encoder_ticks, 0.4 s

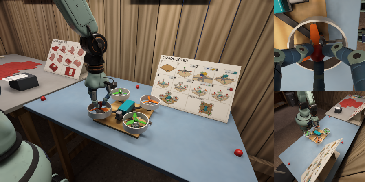R joints 18 4 139 7 27 -164, 272 -94 95, 1 0 -100, -78 63 -1, 17, tips 0 -19 145, 12 6 145, -16 8 145. Torso joints 218. Base. Camera -109 -419 406, 83 33 -45, 40 -92 7
2250,2098,3627,2123,2353,180,17,0,-19,145,12,6,145,-16,8,145,218,0,0,2048

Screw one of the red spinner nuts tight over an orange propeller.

2243,2104,3628,2118,2349,463,3,-1,-4,139,2,-1,140,-1,-7,135,218,0,0,2048
